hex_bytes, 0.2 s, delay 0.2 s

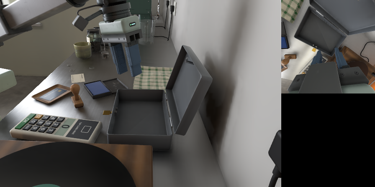R -28 196 479, 20 98 -8, 68 -20 -71, 45. Camera 380, 1 48 88, 100 -1 0

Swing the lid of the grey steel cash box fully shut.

8E09CD7C27E885852885C
